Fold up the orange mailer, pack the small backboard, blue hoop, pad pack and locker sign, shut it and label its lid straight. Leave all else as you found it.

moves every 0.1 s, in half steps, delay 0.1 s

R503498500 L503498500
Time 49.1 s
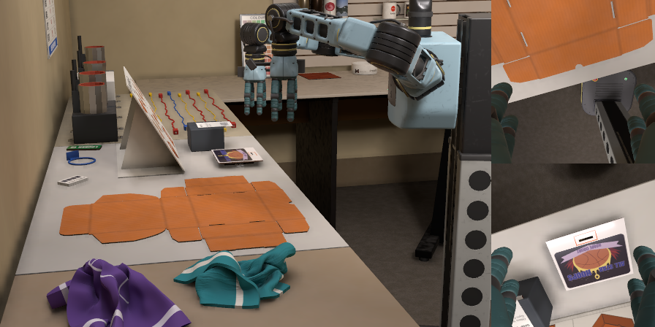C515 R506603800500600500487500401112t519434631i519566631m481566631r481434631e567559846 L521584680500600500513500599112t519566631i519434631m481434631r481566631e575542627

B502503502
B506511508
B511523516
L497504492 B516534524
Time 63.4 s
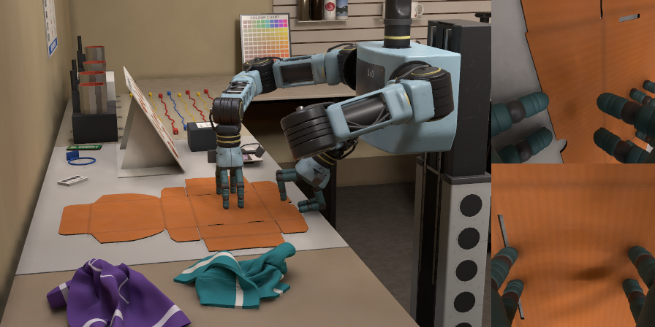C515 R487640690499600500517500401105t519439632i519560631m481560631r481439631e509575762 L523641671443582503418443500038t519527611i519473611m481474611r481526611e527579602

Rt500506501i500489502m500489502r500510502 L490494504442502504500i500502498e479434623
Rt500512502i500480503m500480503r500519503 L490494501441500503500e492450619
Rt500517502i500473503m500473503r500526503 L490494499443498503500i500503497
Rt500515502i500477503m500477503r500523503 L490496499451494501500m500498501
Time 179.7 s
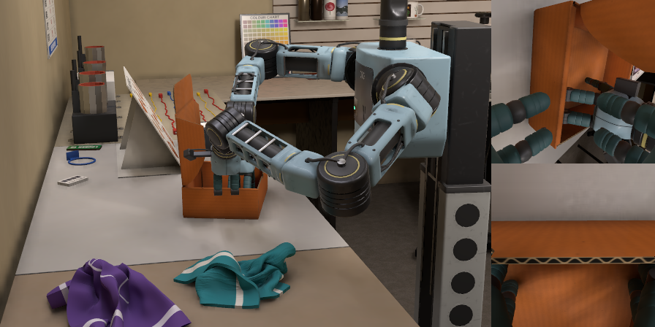C515 R495640677499600500488500401112t518433631i519566632m481566632r481434631e510561748 L486617653495568573497427568037t519527611i519474611m481474611r481527611e542594560

Rt500504501i500497501 Lt500500501
Rm500498500 Lt500501500
Rt500504501 L501500501
hold
Ri500496501
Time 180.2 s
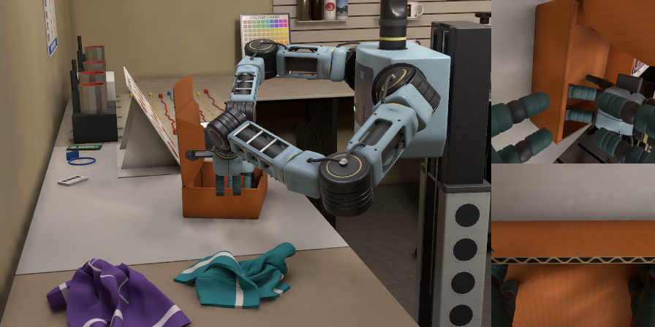C515 R495640677499600500488500401112t518434631i519566631m481566631r481434631e510561748 L487617653496568573497427568037t519527611i519474611m481474611r481527611e542594560

L501500501
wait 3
R503486506t500507502i500490503m500490503r500511503
R501454510t500520505i500469506m500469506r500531506
R504420513t500534504i500448502m500448502r500552502e511460520
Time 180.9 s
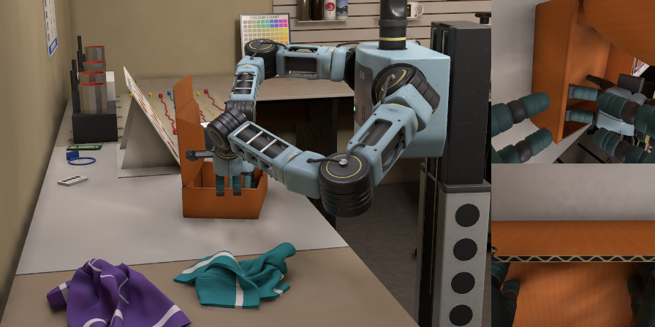C515 R495639677500600500488500401109t518438632i519562632m481562632r481438633e510561748 L487617653496568573496427568037t519527611i519474611m481474611r481527611e542594560

R508396514t500538500i500442493m500442493r500557493e516448524
R511388520497502500500t500529496i500455488m500455488r500545488e521448533
R508388525490506499500t500483496i500528496m500528496r500472496e530456547 L504498501497500500500t500505505i500494505m500494505r500505505
R501398538473514499500t500476497i500540500m500540500r500460500 L508496503487502501500t500515515i500482519m500482519r500518519
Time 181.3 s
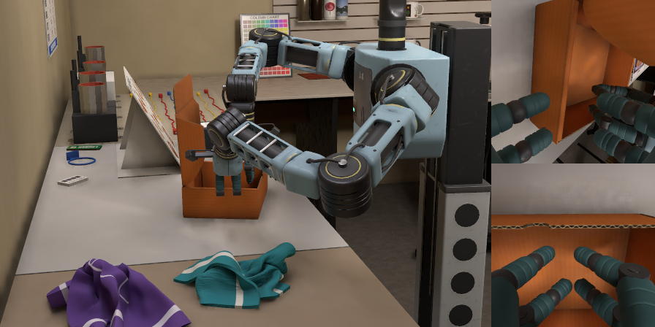C515 R495624680499600499488499401018t518475634i519509631m481509631r481491631e513553753 L487617653496568573497427568037t519527611i519474611m481474611r481527611e542594560

R497410551455520500500t500475498i500544502m500542501r500458501 L518494504473506501500t500524519i500479519m500479519r500521519
R494426562442526499500t500490498i500522498 L528490506458508503500i500483514
R493440566436528496500 L534486506445510504500i500488506m500488506r500512506
R493448566434528493500 L538484504439512504500t500503502r500506502
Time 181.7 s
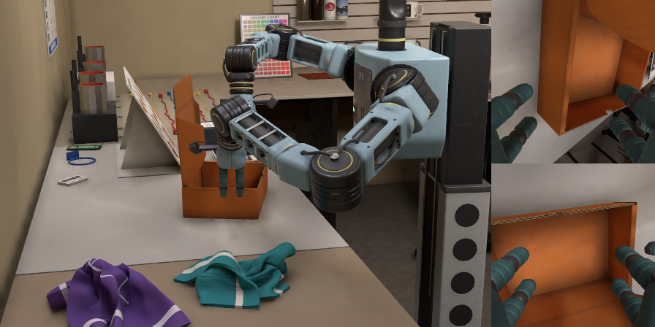C515 R495607688498596473475473407084t518449631i519549632m481549631r481451632e524552770 L490616653497580561500439580081t519550630i519453630m481453629r481547630e538592561

R492450565432528492500 L538484504436512504500
R490452564432526489500 L538484507436512501500
R489452562432524486500 L538484516436512501500t500505500i500495500m500495500r500505500
R489452562434522484500 L535486535441512500500t500512500i500489500m500488500r500512500e425440600
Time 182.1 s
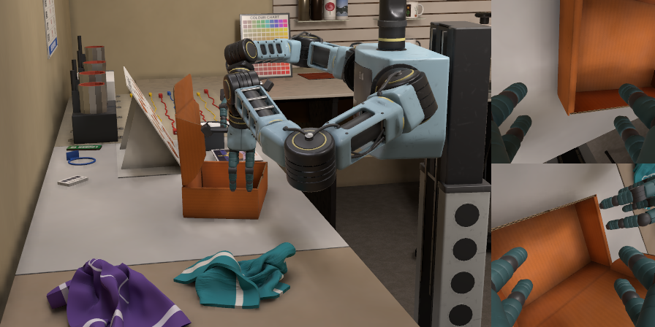C515 R493598698495578437460441430087t518449631i519552631m481551631r481449631e545560788 L496614653499596528507472596087t519551631i519448631m481448631r481551631e527585569

R489456559436520484500 L530490552449512500500i500489500m500489500e432430608
R492468542455514489500 L520494542466508500500e455444579
R496484521475506494500 L511498523e479470544
Re504514501 Le496492513
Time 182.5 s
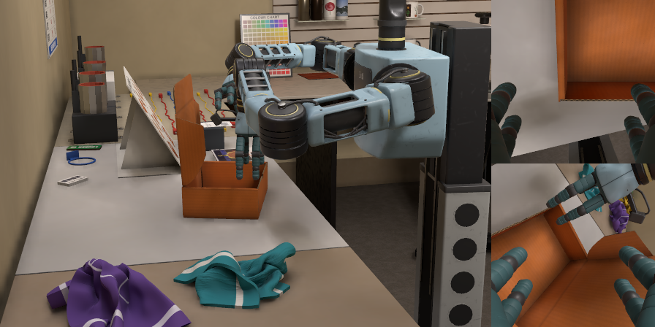C515 R491591707493554416448426457087t518449631i519552631m481551631r481449631e560564794 L501612661500600500513500599110t519563631i519437631m481437631r481563631e516575586

hold
R503498497
hold
hold
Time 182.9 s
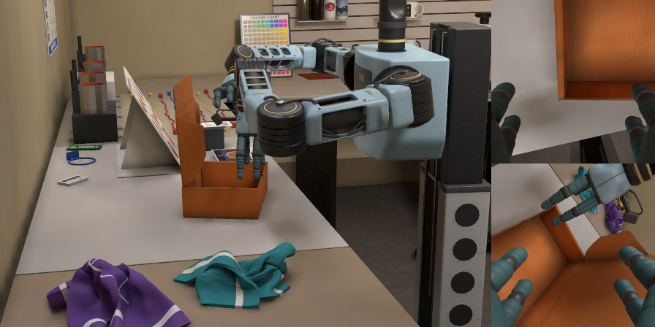C515 R491590707493552415448425459087t518449631i519552631m481551631r481449631e560566794 L501613660499600500513500599111t519563631i519437631m481437631r481563631e515574587

hold
hold
hold
L501498499
